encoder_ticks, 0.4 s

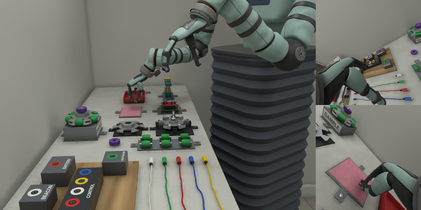R joints -1 20 -14 101 15 -81 74, 404 -302 51, 0 0 -100, 87 -50 0, 0, tips 13 31 104, 13 50 104, 6 37 55. L joints 31 11 -1 105 48 -120 52, 520 213 281, 0 0 -100, -100 0 0, 81, tips 13 10 103, 18 -89 104, 3 -90 105. Torso joints 400. Base. Camera 955 832 409, -48 -83 -29, -86 51 -3
2040,2277,1888,3192,2215,1121,2893,0,13,31,104,13,50,104,6,37,55,2403,2173,2041,3241,2598,680,2644,81,13,10,103,18,-89,104,3,-90,105,400,0,0,2048

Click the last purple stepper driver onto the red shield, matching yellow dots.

2024,2268,1889,3237,2220,1084,2899,0,14,37,102,14,44,102,6,38,53,2402,2173,2041,3242,2598,681,2644,81,13,10,103,18,-89,104,3,-90,105,400,0,0,2048
